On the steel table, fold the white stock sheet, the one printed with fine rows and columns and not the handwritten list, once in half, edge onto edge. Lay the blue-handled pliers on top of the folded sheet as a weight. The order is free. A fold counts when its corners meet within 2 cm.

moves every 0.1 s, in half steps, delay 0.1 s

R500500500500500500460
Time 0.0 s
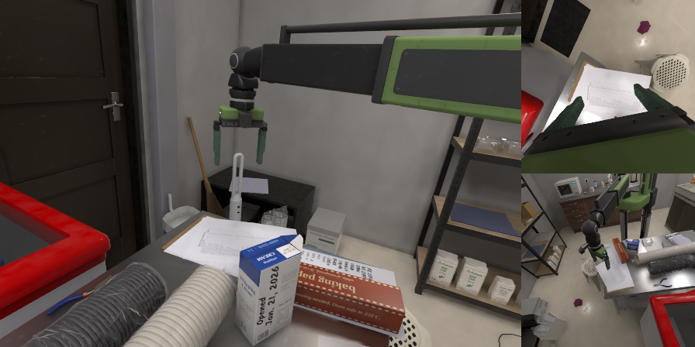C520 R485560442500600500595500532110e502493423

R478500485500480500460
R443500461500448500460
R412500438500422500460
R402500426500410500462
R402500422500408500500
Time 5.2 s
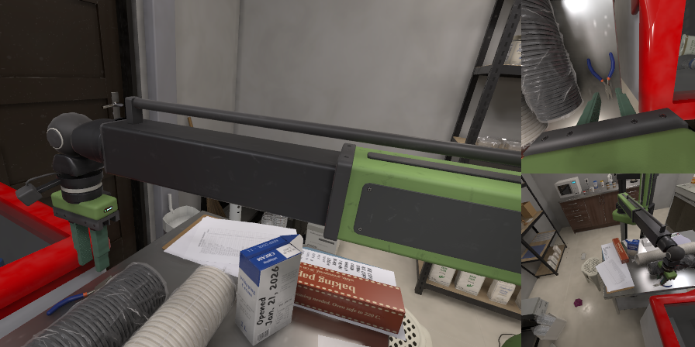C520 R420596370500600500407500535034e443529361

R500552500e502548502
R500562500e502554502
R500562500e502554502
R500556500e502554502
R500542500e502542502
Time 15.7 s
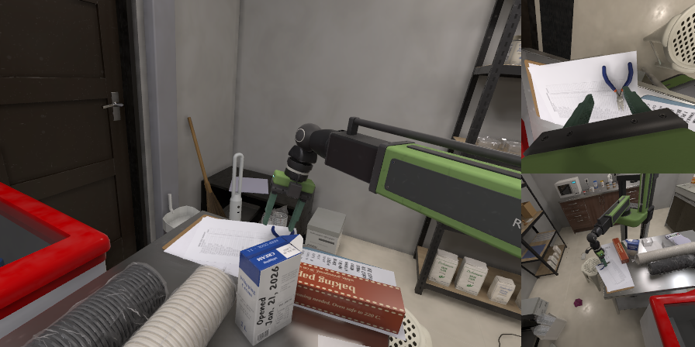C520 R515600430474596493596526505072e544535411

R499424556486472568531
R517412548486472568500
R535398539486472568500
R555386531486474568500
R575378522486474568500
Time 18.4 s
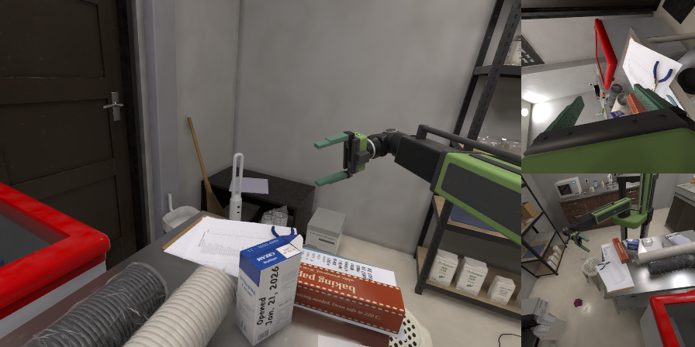C520 R540558442410525464520596517110e602540441

R500566500e498554498
R500560500e500554498
R500558502e500554498
R500558502e500554500
R500558500e500554498
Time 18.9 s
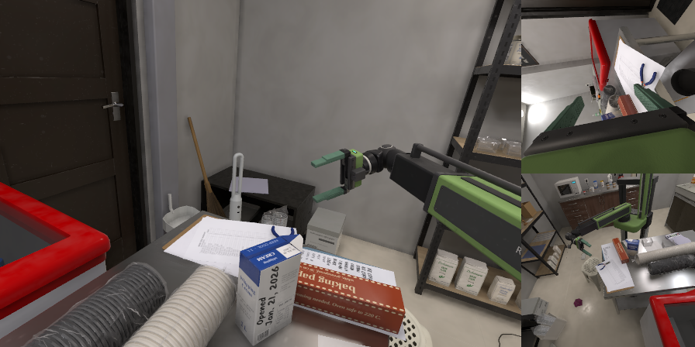C520 R540572442411526464521596518110e602553441

R500560500e500554498
R500560500e500554498
R500558500e500554498
R500558500e500554498
R500556500e500554498
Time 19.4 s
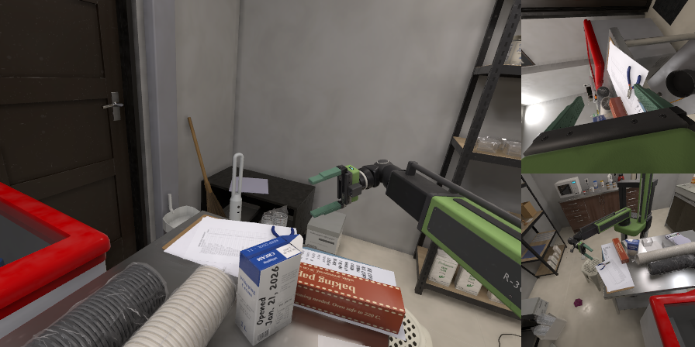C520 R540585442411526464521596518110e602566441

R500558500e500554498
R500558500e500554498
R500558500e500554498
R500558500e500554498
R500556500e500554498
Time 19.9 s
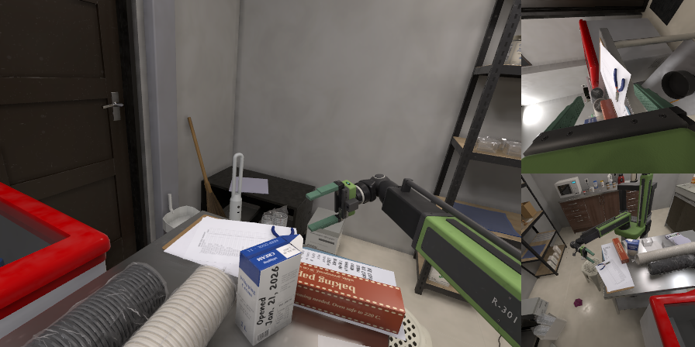C520 R540597442411526464521596518110e602578441

R500548500e502554500
R500536500e502544500
R500522500e502526500
hold
hold
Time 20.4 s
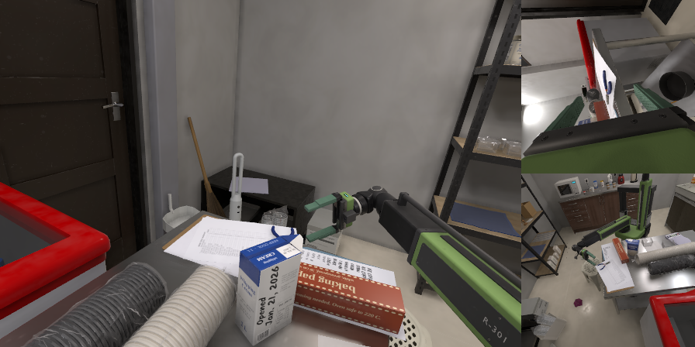C520 R540605442410525464520597517110e602589441

hold
R478500493500502500500
R454502483
R435502474
R431502472
R443502475500500500500
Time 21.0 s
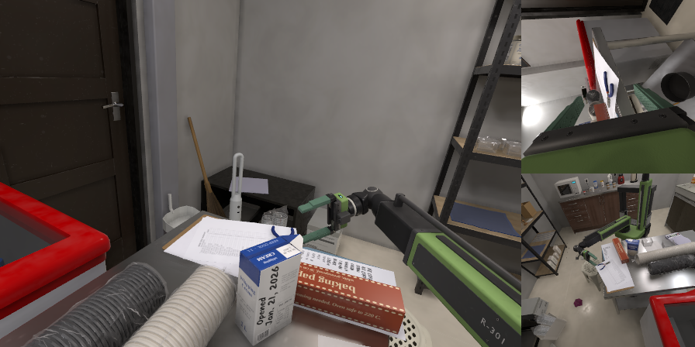C520 R534606439410525464520596517110e597589438

R458500481
R476500489
hold
R496500500
hold
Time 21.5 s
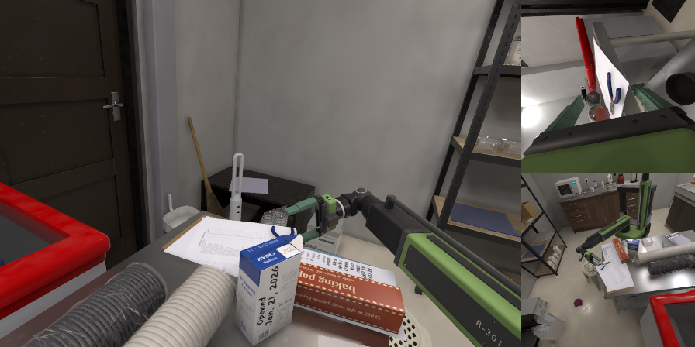C520 R525606435410525464520596517110e590589435

R500500500500500500460
R500500500500500500460
R500500500500500500460
R500500500500500500460
R500500500500500500460
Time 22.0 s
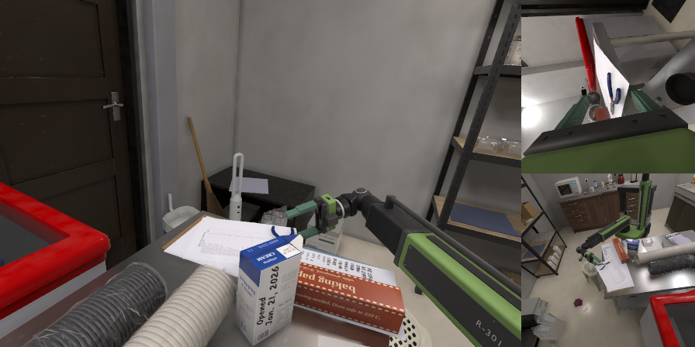C520 R525606435410525464520596517079e589589435

R500500500500500500460
R500500500500500500460
R500500500500500500464
hold
hold
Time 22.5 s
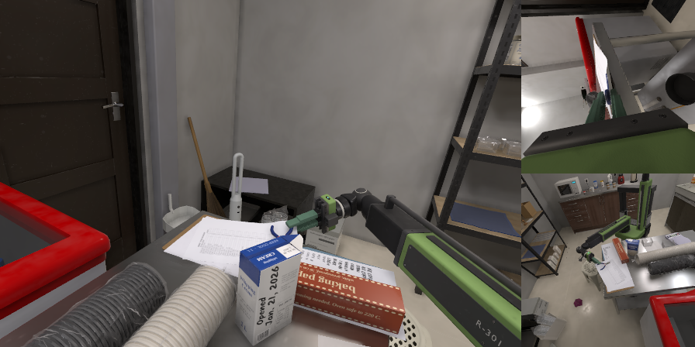C520 R525606435410525464520596517011e589589435

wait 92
R500498500
R500488500e500488500
R500472500e500472500
R500458500e500458500
R500456500e500458500
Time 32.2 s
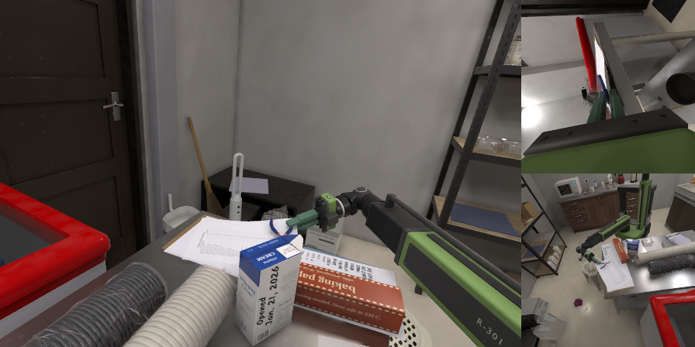C520 R525604435410525464520596517011e589587435

R500468500e500468500
hold
hold
hold
hold
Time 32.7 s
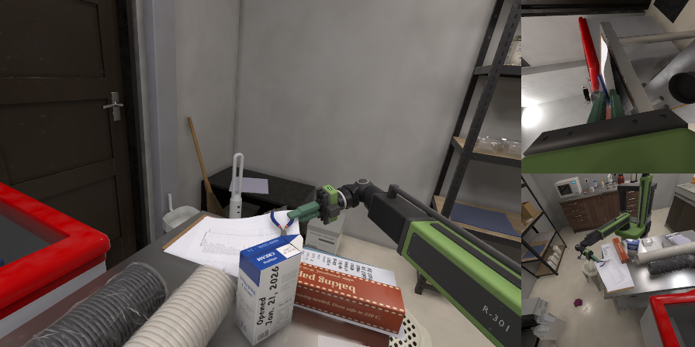C520 R525598435410526464521596517011e589581435

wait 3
R500494500
R500488500
R500480500e500482500
R500472500e500474500
R500464500e500464500
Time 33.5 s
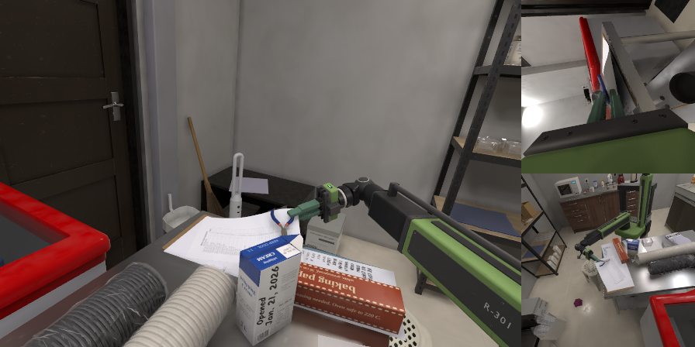C520 R525596435410526464520596517011e589579435

R500456500e500456500
R500448500e500452500
R500442500e502448500
R500436500e502446500
R500432500e502446500
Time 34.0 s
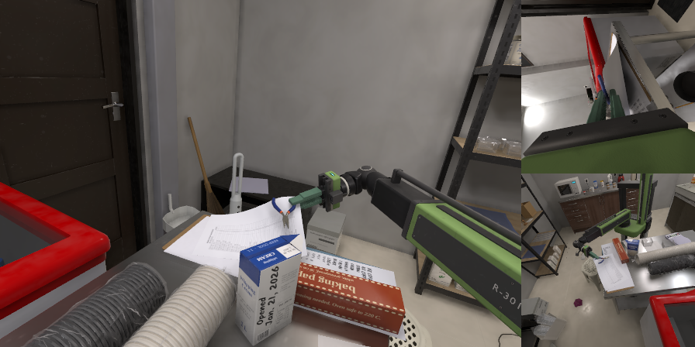C520 R525585435410525464520596517011e589570435

R500434500e502446500
R500436500e502446500
R500440500e500446500
R500440500e500446500
R500440500e500446500
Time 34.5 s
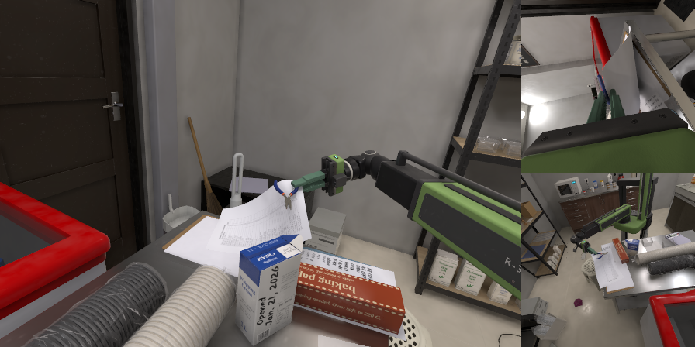C520 R525572435410524464519597517011e590557435

R500440500e500446500
R500440500e500446500
R500440500e500446500
R500440502e500446500
R500440502e500446500
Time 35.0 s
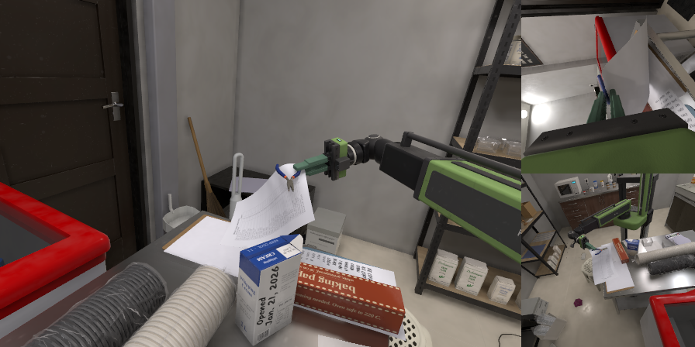C520 R525559435410524464519597517011e590545435

R500440500e502446500
R500442500e500446498
R500442500e500446498
R500440500e500446500
R500438500e502446500
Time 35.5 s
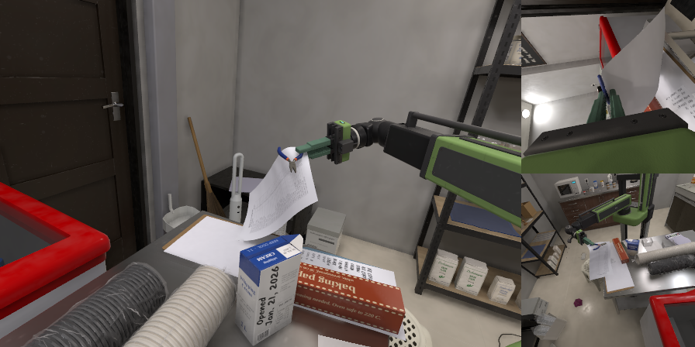C520 R525547435410524464519597517011e590532435

R500438500e502446500
R500440500e502446500
R500440500e500446500
R500440500e500446500
R500442500e500446500
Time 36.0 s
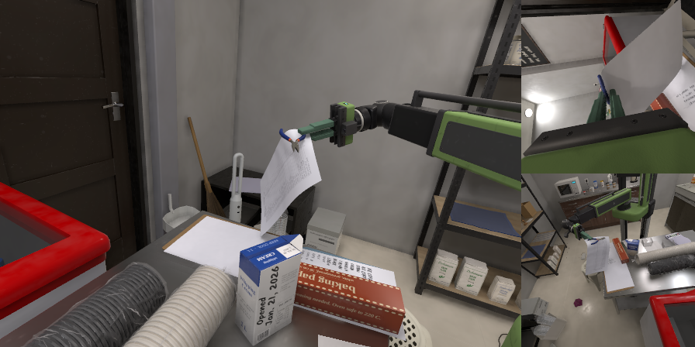C520 R525534435410524464519597517011e590520435

R500442500e500446500
R500442500e500446500
R500440500e500446500
R500440500e500446500
R500438500e502446500
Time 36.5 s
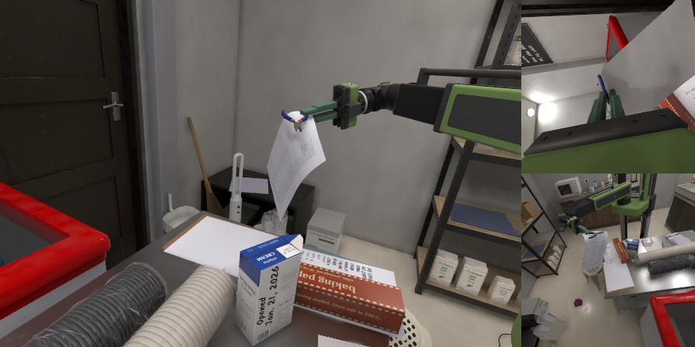C520 R525522435410524464519597517011e590507435

R500438500e502446500
R500440500e500446500
R500440500e500446500
R500442500e500446500
R500446500e500446500
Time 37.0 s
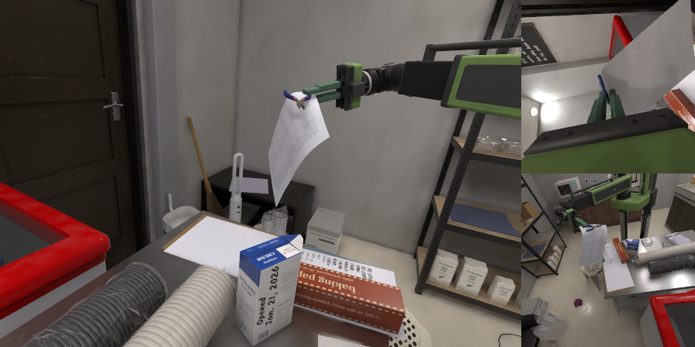C520 R525509435410524464519597517011e590495435

R500452500e500446500
R500460500e500454500
R500470500e500466500
R500480500e500480500
R500488500e500490500
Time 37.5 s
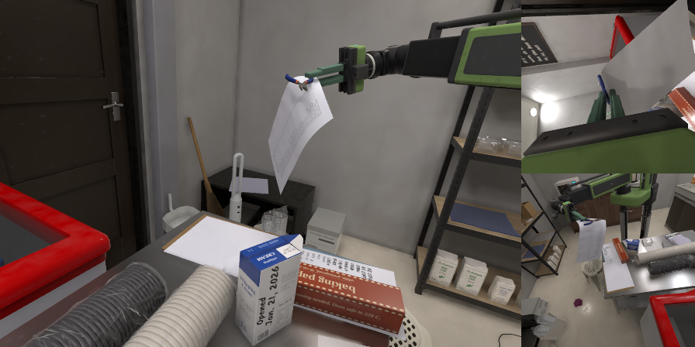C520 R525500435410526464521596517011e589484434

hold
hold
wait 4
R474524517496504486500
R447550533491508472500
R427568542487510462500
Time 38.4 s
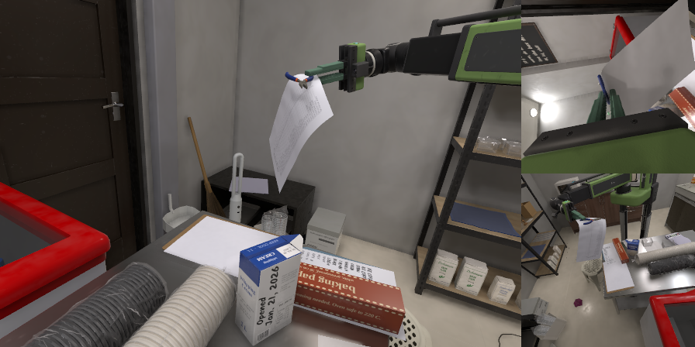C520 R524500436410527465522596517011e588482435

R425574542487512458500
R429572538487514458500
R433570532487514456500
R435568526487514456500
R437566522487512456500
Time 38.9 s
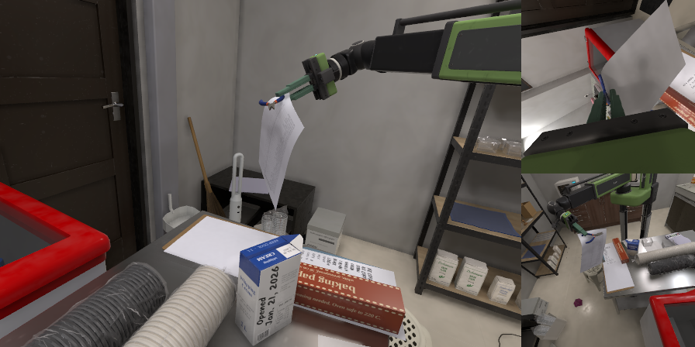C520 R508516444420550468552586504011e569482442

R438562515487512458500
R442558509487512458500
R444554503485512458500
R446550497485512458500
R448546491485512458500
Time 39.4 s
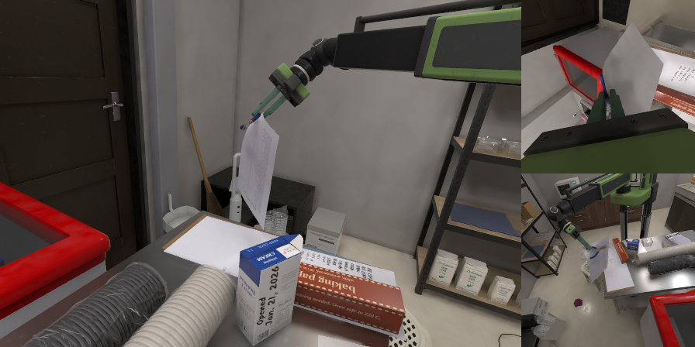C520 R494530447437571468576564489011e547482446

R448542487487512458500
R450536481487512458500
R453530477487512458500
R461522477489510464500
R469514479491508474500
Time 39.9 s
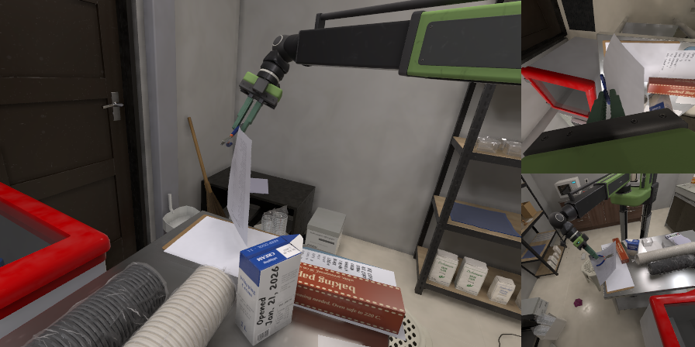C520 R482539444460584464591534476011e522482447

R482506486494504484500
hold
hold
hold
hold
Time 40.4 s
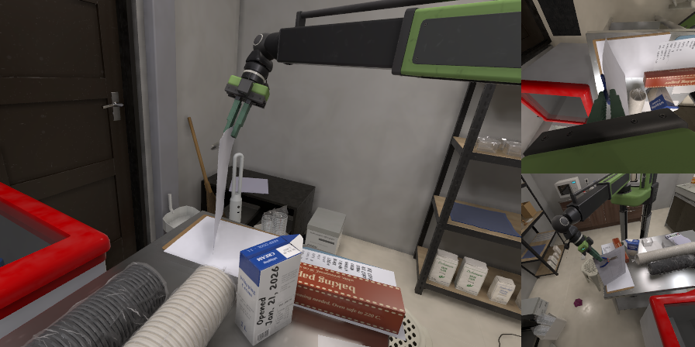C520 R478541442470587462594520472011e513482447

hold
hold
hold
hold
hold
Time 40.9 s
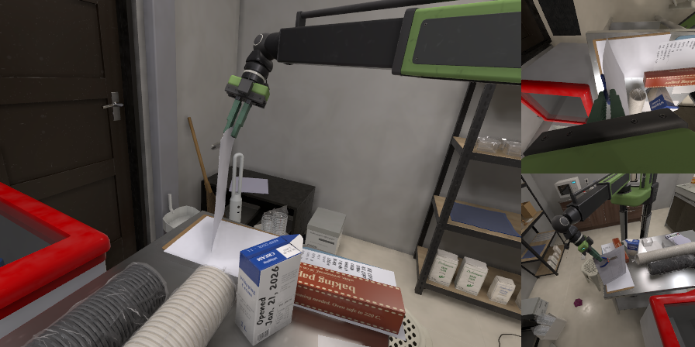C520 R478541441469587462594521472011e513482446

hold
hold
hold
hold
hold
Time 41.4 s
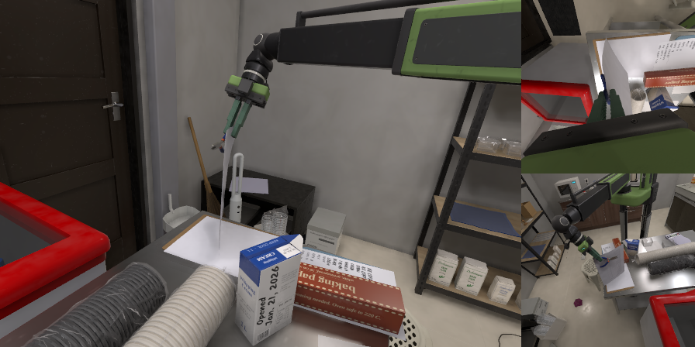C520 R478541441469587462594521472011e513482447

hold
hold
hold
hold
hold
hold
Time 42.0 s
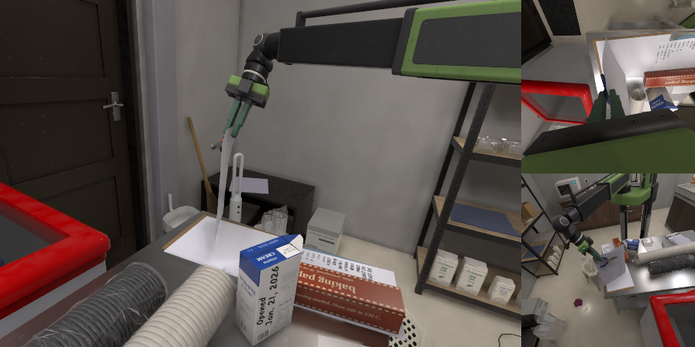C520 R478541441469587462594521472011e513482447

hold
hold
hold
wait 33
R500506500e502506500
R500518500e502518500
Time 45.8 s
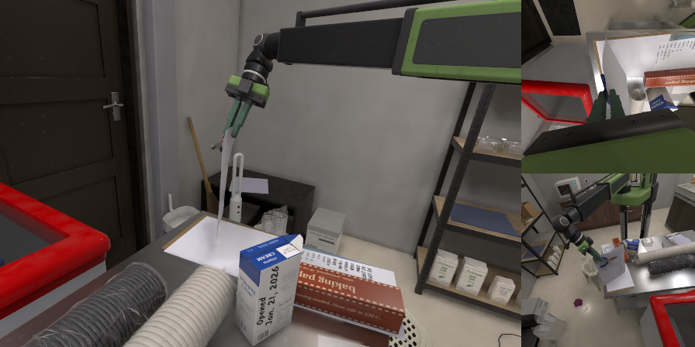C520 R478541441469587462594521472011e513482447

R500532500e502532500
R500546500e500544498
R500558500e498550494
R500568500e496554492
R500568500e498554492
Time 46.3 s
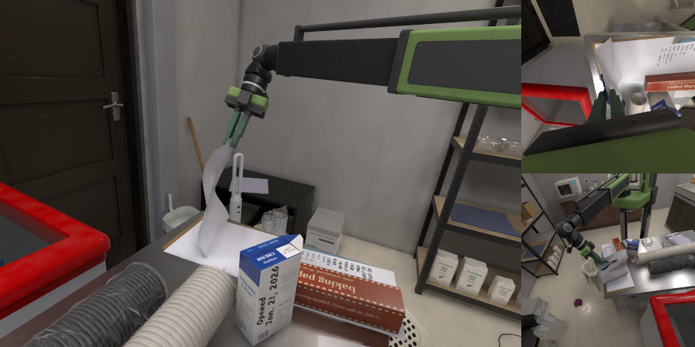C520 R478550441470588462594520472011e513490446

R500562500e500554496
R500562500e502554498
R500560500e502554500
R500562500e502554498
R500562500e502554498
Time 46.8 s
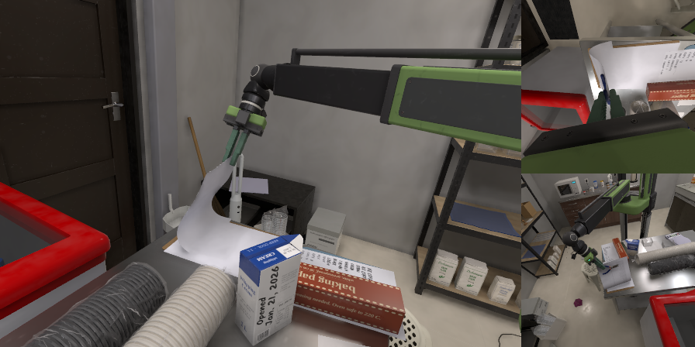C520 R478562441470588463594520472011e512502446

R500562500e502554498
R500560500e502554498
R500560500e502554500
R500558500e504554500
R500550500e506554504
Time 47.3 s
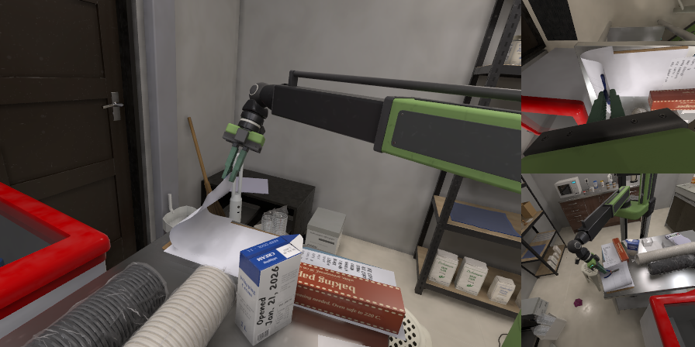C520 R478575441470588463594520472011e512515446

R500538500e506542506
hold
hold
hold
hold
hold
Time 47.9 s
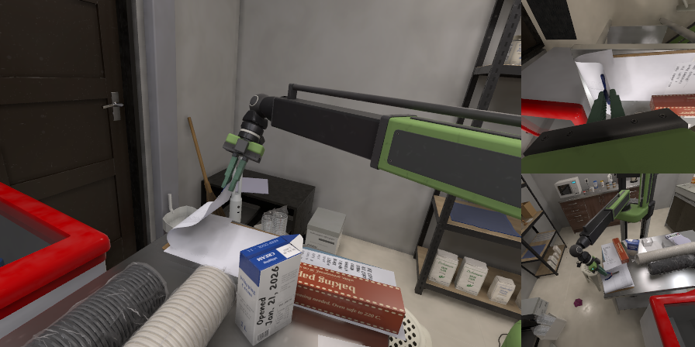C520 R478581441469587462594521472011e513522446

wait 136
R506494500504500514500
R510486498509500526500
R514478496511500534500
R516472496511500536500
R514468498509500536500
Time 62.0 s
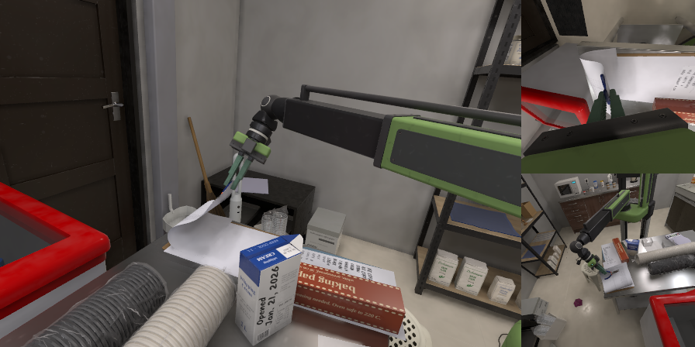C520 R480578441457584466590536473011e521522443

R514464498509500536500
R514460496509500536500
R514458494511500536500
R516454496511500536500
R516452496511500534500
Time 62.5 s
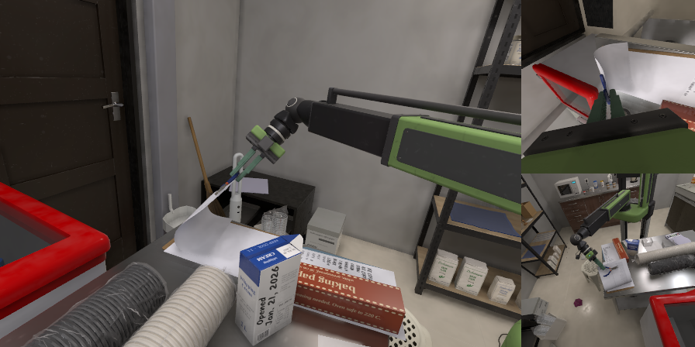C520 R483570440435571472576561478011e537522437

R514456498509500530500
R510466498507500522500
R504478498502500514500
R502490500
hold
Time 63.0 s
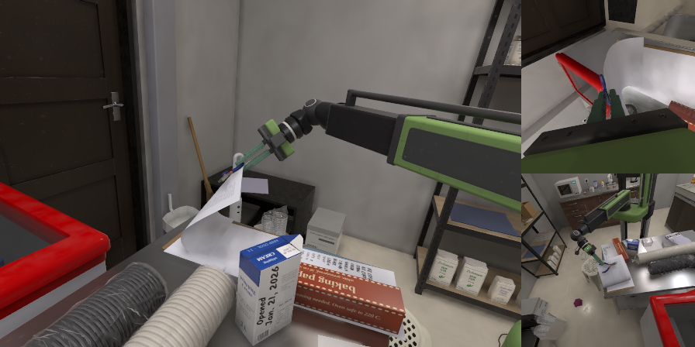C520 R485562439424560476564574481011e548522433

hold
hold
hold
hold
R500500500500500500500
